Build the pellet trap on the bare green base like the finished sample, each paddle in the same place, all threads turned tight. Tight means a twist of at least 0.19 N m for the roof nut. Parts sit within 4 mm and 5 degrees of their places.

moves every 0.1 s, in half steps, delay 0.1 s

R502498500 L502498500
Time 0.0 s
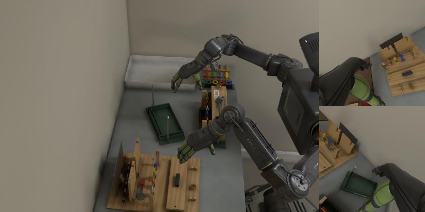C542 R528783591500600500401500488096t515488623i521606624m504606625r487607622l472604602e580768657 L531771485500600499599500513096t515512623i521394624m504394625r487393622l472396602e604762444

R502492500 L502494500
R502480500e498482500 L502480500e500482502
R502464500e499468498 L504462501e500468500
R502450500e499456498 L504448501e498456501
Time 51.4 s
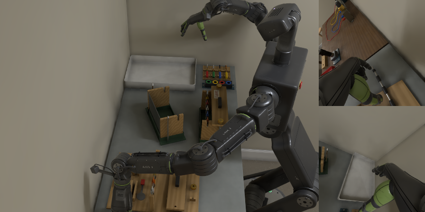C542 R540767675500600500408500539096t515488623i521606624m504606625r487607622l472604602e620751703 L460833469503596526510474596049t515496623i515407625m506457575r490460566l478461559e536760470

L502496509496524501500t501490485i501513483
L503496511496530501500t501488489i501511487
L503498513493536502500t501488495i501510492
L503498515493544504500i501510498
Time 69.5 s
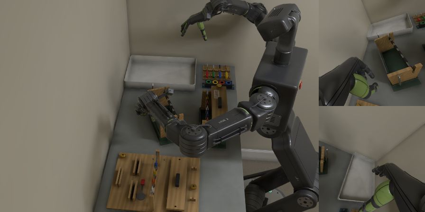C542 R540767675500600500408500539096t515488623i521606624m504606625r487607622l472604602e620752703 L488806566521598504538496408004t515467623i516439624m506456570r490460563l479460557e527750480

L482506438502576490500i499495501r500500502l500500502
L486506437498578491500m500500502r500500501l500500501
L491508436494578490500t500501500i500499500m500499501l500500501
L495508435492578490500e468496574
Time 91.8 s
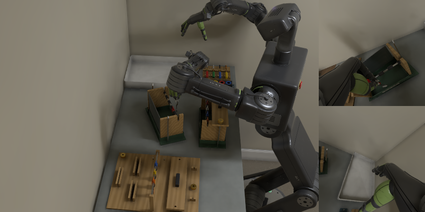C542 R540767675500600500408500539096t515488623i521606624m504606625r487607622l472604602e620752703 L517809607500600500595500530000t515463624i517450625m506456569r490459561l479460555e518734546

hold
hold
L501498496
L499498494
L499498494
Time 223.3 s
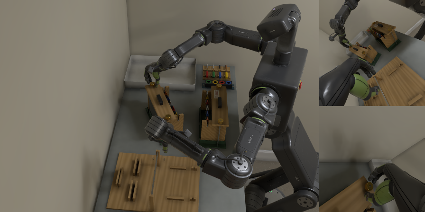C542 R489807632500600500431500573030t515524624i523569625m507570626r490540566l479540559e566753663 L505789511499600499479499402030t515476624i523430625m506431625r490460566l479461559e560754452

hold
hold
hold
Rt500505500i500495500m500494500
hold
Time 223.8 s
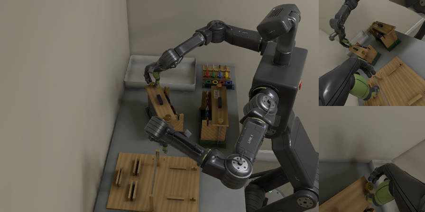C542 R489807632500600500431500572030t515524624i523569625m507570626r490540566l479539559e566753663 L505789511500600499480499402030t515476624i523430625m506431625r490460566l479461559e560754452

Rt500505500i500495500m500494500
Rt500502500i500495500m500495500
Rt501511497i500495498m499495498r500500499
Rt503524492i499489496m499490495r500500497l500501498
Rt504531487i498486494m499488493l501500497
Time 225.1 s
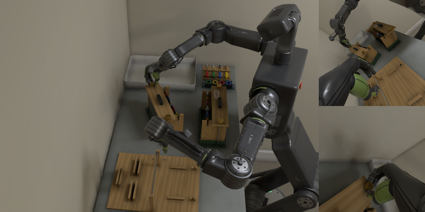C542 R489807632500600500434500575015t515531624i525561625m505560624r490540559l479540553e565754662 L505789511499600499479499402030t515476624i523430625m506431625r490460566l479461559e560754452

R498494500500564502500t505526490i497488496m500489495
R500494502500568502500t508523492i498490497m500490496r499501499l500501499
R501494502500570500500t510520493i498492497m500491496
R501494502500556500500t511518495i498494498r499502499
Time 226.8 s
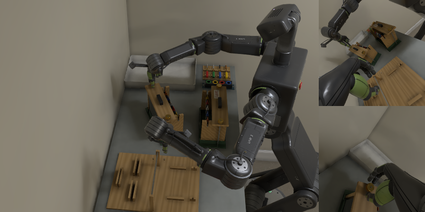C542 R488807632499600500497500600029t512524624i524568625m506569625r490541558l478541552e558755641 L505789511500600499479499402030t515476624i523430625m506431625r490460566l479461559e560754452

R504498499500490500500l500501504
R508498500500470500500m500499500r500500502l501499504
R507498504500448500500r500500502l501499504e516502561 Le498498501
R505498505500426500500r500500502e525504576
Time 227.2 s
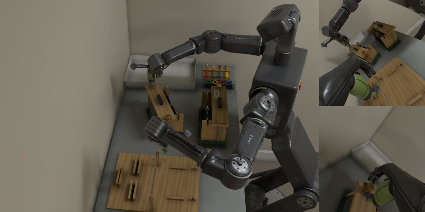C542 R488807631500600500487500599030t514524624i524569625m506570625r490540562l478540557e559754645 L505789510500600499479499402030t515476624i523430625m506431625r490460566l479461559e560754452

R503498503500424500500r500500502
R504498501500436500500r500500502
R504500499500458500500r500500502
R502498499500482500500
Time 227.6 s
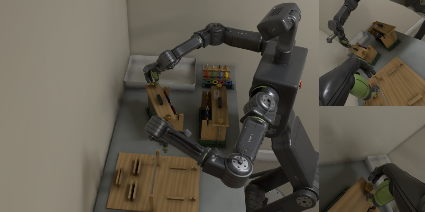C542 R489807632500600500440500580030t514524624i524569625m506569625r490540565l479539559e564754660 L505789511499600499479499402030t515476624i523430625m506431625r490460566l479461559e560753452

hold
hold
hold
Rt501509501i500492501m500495500
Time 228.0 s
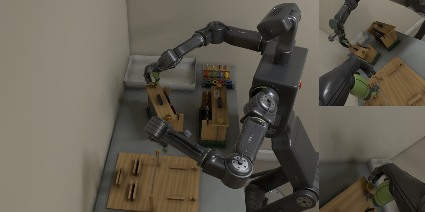C542 R488807632500600500434500575030t514524624i524569625m506569625r490540566l479539559e565754662 L505789510500600499480499402030t515476624i523430625m506431625r490460566l479461559e560753452

hold
Rt500504500i499495500m500495500
Rt500499499i499498499m500495500
Rt501515495i498491497m500495498r500500499l500500499
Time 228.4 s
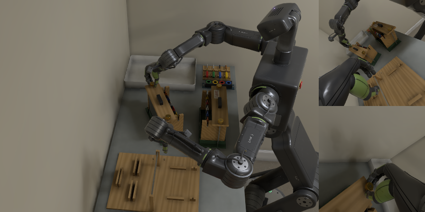C542 R489807632500600500434500575020t515528625i524563626m506564625r490540566l479539559e565754662 L505789511499600499479499402030t515476624i523430625m506431625r490460566l479461559e560753452

Rt503530489i498484495m500489495r500500497l501500498
Rt505542480i497479492m499484491l501500497
Rt506542479i496479491m499483491r500500497
Rt506540480r500500497l501500497
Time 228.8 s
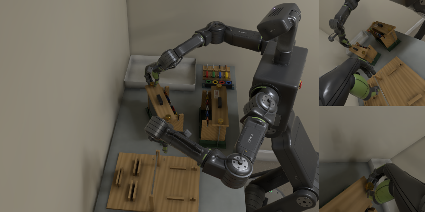C542 R489807632500600500434500575015t514531624i525561625m505561624r490540563l479539557e565754662 L505789511499600499479499402030t515476624i523430625m506431625r490460566l479461559e560753452

Rt506537483i496480492m501485493
Rt506534485i498481493m501487494r500500497l500500498
Rt506531487i499483494m501489495r500501497l500500498
R503496503500512500500t505527490i498486495m499491496l500500498
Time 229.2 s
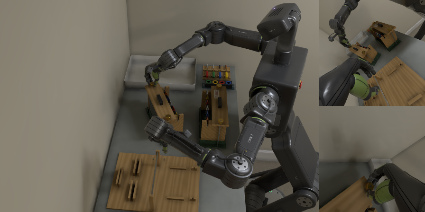C542 R489807632500600500434500575015t514531624i524561625m506562624r490540560l479539554e565754662 L505789511500600499480499402030t515476624i523430625m506431625r490460566l479461559e560753452

R501496502500536500500t504523492i498488496m500493497r500501497l500501498
R500496500500556502500t503519494i497490497m500494498
R498496500500566502500t505517495i497491497m500495498r500501498l500501499
R500496502500570500500t507516495i497492497l500501499
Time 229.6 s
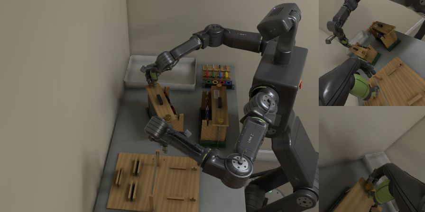C542 R488807631500600500458500591016t510530624i525561626m506563625r490541557l479540552e562754656 L505789511499600499479499402030t515476624i523430625m506431625r490460566l479461559e560753452

R501496502500570500500t510516496i498493498r499501499l500501499
R503496503500554500500t509519494i498493497m500492496r499502499l500501499
R505496503502526500500t510524492i498491497m499489495
Rt510525491i498490496m499488494l500501500
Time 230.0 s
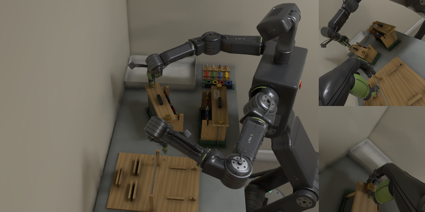C542 R488807632500600500500500600016t511531624i524559625m506564625r490543556l478541551e558755640 L505789510500600499479499402030t515476624i523430625m506431625r490460566l479461559e560753452

Rt511527490i498489496m499487494
Rt511528490
Rt506514496i498494498m500493497
Rt499500500i499500500m500500501
Rt500498500i500502500m500502500
Rt500496500i500505500m500504500
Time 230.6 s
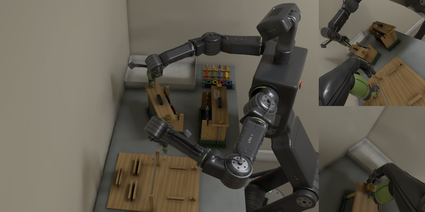C542 R488807632500600500501500600018t510529624i524560625m506564625r490543556l478542551e558755639 L505789511500600499479499402030t515476624i523430625m506431625r490460566l479461559e560753452

Rt502495500i500509500m500507500r500499502l501499502
Rt504495500i500509500m500504500r500498506l500499503
Rt504498500i500505500r500499504l501498505
Rr500498506l500499503
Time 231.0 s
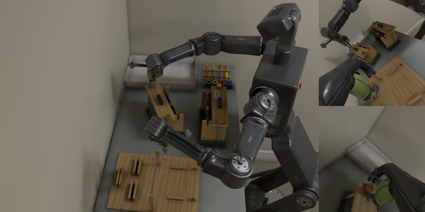C542 R488807632500600500501500600031t513524624i524569625m506570625r490542559l478541553e558755639 L505789511499600499479499402030t515476624i523430625m506431625r490460566l479461559e560753452

R504498499498492500500r500499505
R506498499498478500500l500500502
R508498502500460500500i499500500
R507498504500444500500r500500502
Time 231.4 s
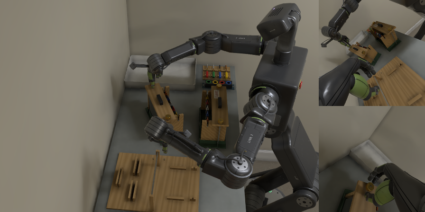C542 R488807631500600500490500599030t514524624i524569625m506570625r490541565l478540556e558755642 L505789511500600499479499402030t515476624i523430625m506431625r490460566l479461559e560753452

R505498503500442500500l501500502
R504498501500452502500e517504547
R502498500500470502500
R502498500500486500500t501500500l500499501
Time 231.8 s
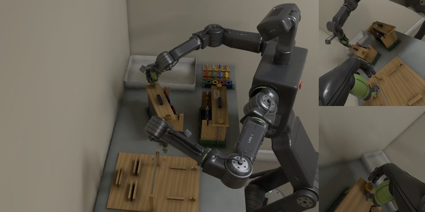C542 R489807632499600500453500588030t514524624i523569625m506570625r490540566l479540559e562754655 L505789511500600499480499402030t515476624i523430625m506431625r490460566l479461559e560753452

hold
hold
hold
Rt500505500i500491500m500491500
R504498501
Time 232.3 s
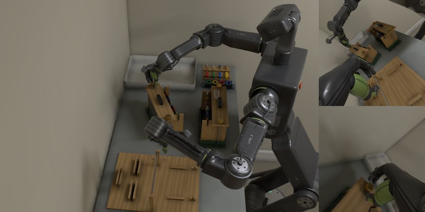C542 R489806632500600500450500587031t515524624i523569625m506570625r490540566l478539559e563754657 L505789511500600499480499402030t515476624i523430625m506431625r490460566l479461559e560754452

Ri500496500m500495500
Rt500499500
Rt501515496i499493498m500494498r500500498l501500499
Rt503530488i498484494m499486493r500500497l501500497
Rt503532487i498483494m499485493
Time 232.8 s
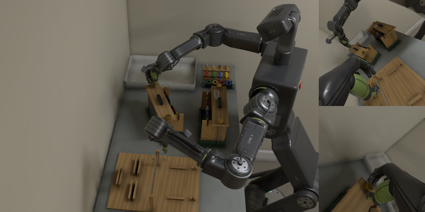C542 R489807632500600500450500587020t515528624i523563625m506562625r490540566l478539559e563754657 L505789511500600499479499402030t515476624i523430625m506431625r490460566l479461559e560754452

Rt504528489r500500497l501501497
Rm500488495r500500497l501501497
hold
Rr500500497l500500498
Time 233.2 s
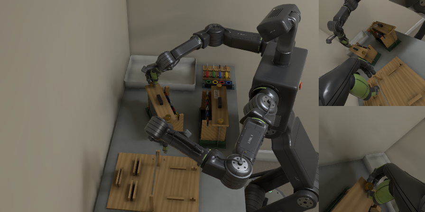C542 R489807632500600500450500587015t514530624i525562625m505560624r490540562l479540555e563754657 L505789511500600499480499402030t515476624i523430625m506431625r490460566l479461559e560754452

Rt504526490i497485495m501489495l500500498
R502498500498512500500t504525491i497486495m501490495r500501497l500500498
R500498500498532500500t504526490i497485495m500489495r500501497l500501498
R498496500500548500500t504528489
R498496500500556500500t506530488i497484494m499487494r500501498
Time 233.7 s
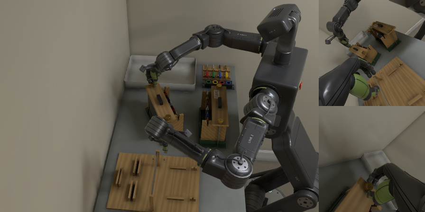C542 R489807632500600499460500592016t513530624i524561625m506560624r490541558l479540552e561755654 L505789511499600499479499402030t515476624i523430625m506431625r490460566l479461559e560754452

R498496500500560502500t509530488l500501499
R500496502500560502500t509528489i497487495r500501499
R503496503500546500500t511526491i497489496r500501499
R504496501500524500500t513524491i497491496m500486493
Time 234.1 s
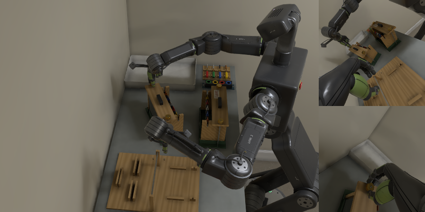C542 R488807632500600500501500600014t509531623i524559624m506562625r490542556l478542551e558755639 L505789511500600499479499402030t515476624i523430625m506431625r490460566l479461559e560754452

Rt514523492i497491497m499486494
Rt515522493i498492497m499487495
Rm499487494
hold
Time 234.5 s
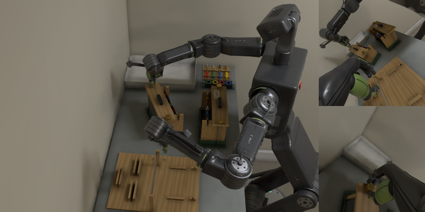C542 R488807632500600500511500599016t511530623i524559625m506563625r490542556l478542551e557755635 L505789511500600499479499402030t515476624i523430625m506431625r490460566l479461559e560754452

Rt512522492
R503496503
hold
Rt513524491i497490496m499485494
Rt514525490i497489495m499485493
hold
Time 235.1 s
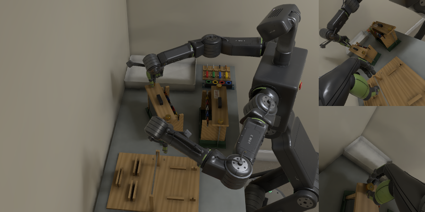C542 R488807632500600500510500599016t512530624i524560625m507563625r490542556l478542551e557755635 L505789511500600499480499402030t515476624i523430625m506431625r490460566l479461559e560754452

R504496501500504500500t514526490i498489496
R503496503500510500500t513528489i498488496m499484493
R504494501500516500500t502528488i498487495m498482491
R505494495500518502500t492515493i498491496m499487494
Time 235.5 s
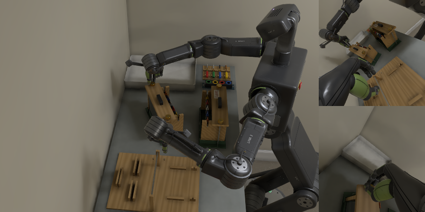C542 R488807633500600500516500599000t528549617i523554623m506558624r490542556l478542551e557755633 L505789511500600499479499402030t515476624i523430625m506431625r490460566l479461559e560754452

R507494489500516502500t491507498i499492498m500489496r499501500
R507496489500510500500t491503500i500494498m501491497
Rt491499502i500495499m500492498
Rt490495503i500496499m499494498
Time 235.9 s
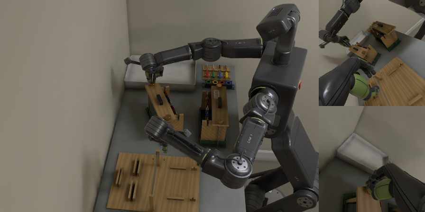C542 R488807633500600501525499597000t527550618i523556624m507558625r490543556l478542551e556755627 L505789511499600499479499402030t515476624i523430625m506431625r490460566l479461559e560754452

Rt490491504i500497499m499495498
R507496489t492490504i500497499m500496498
R507490489t491487505i500500499m500499499r500499502l500499501
R509482490t490480505i500507500m500506499r501496504l501498506
R510476492t489477505i501512500m500509499r500498508l501498505
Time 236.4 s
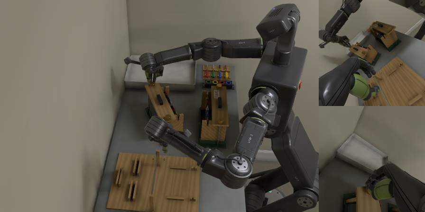C542 R487806633499600501525499597000t526547619i523557625m507560626r490543556l478542551e556754626 L505789511500600499479499402030t515476624i523430625m506431625r490460566l479461559e560754452

R512474493t489479504i500511501m500509500r500499507l501499507
R508478500r500500505
R508486502t499497500m500502500l500499502
Rr500500501l500500501
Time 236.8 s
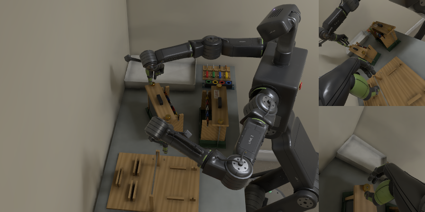C542 R488801631500600500525500597029t515524624i524569625m506569625r490540565l479539558e556752628 L505789510499600499480499402030t515476624i523430625m506431625r490460566l479461559e560754452

Rr500500501
hold
hold
hold
hold
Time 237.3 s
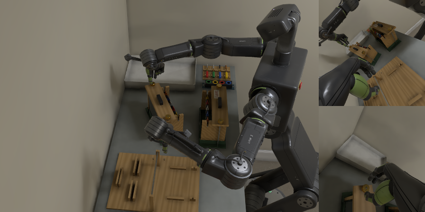C542 R488800632500600500525500597030t515524624i523569626m506569625r490540566l479539559e556752628 L505789511500600499479499402030t515476624i523430625m506431625r490460566l479461559e560754452

hold
R505498503
hold
R506498501
hold
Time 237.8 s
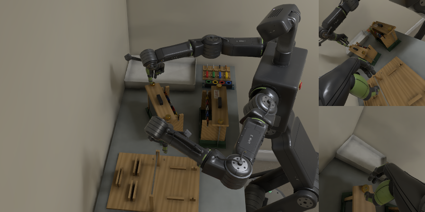C542 R489800632500600500525500597030t515524624i523569626m506569625r490540566l479539559e556752629 L505789511500600499479499402030t515476624i523430625m506431625r490460566l479461559e560754452

hold
R513496499500506500500
R520496495500514500500
R530494487500524500500e500492490 Le498498500
R540492479500534500500e500472490 Le498500500
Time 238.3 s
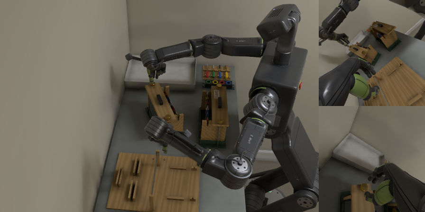C542 R491800631500600500532500595030t515524624i523569626m506569625r490540566l479539559e556752629 L505789511500600499479499402030t515476624i523430625m506431625r490460566l479461559e560754452

R549488477500542500500e501456488
R553488476498548500500e503452486
R558488473498552500500e504456491
R568486465500562500500e508456500
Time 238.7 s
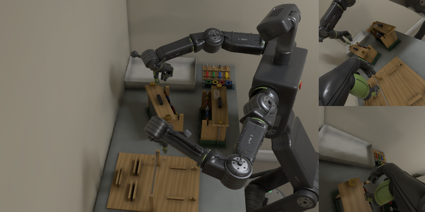C542 R500798625499600500560500580030t515524624i523569626m506569625r490540566l479539559e557743628 L505789511500600499479499402030t515476624i523430625m506431625r490460566l479461559e560754452

R577486461500572500500e509458514
R576488459498576500500e508474533
R572490458498576500500e506496551
R564492456499576498500e508520562
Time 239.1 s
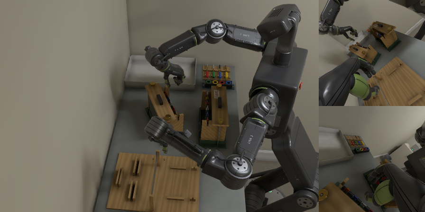C542 R515796616499600500592501539030t515524624i523569626m506569625r490540566l479539559e559734632 L505789511500600499479499402030t515476624i523430625m506431625r490460566l479461559e560754452

R556496456499576498500e505544565
R540498452498576500500e505544555
R524498450498576500500e506526536
R505496446498576500500e504518519
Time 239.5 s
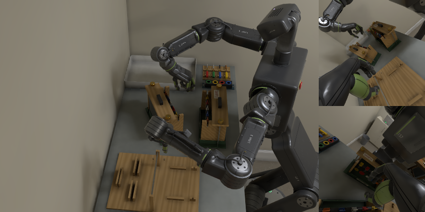C542 R525796606500600500599500484030t515524624i523569626m506569625r490540566l479539559e560740646 L505789511500600499479499402030t515476624i523430625m506431625r490460566l479461559e560754452

R491498442498576501500e501526515
R479500441498576501500e502522511
R471502442498576501500
R465504442498576501500
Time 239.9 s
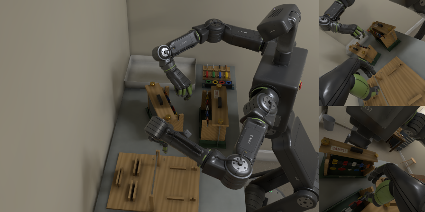C542 R522796594500600500575500434030t515524624i523569626m506569625r490540566l479539559e561744650 L505789511500600499480499402030t515476624i523430625m506431625r490460566l479461559e560754452

R461508441498576501500
R461508441500574502500e495514495
R462508444500568502500e496516493
R466508453500558502500
